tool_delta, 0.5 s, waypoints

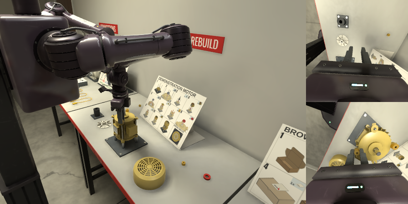R -142 457 752, 0 100 0, 19 0 98, 17. L -249 394 1091, 0 100 0, 78 0 63, 26. Base. Camera 635, 1 43 90, 100 -2 0

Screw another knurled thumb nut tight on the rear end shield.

R499500501500500634483 L500500500500500500500 B500500500
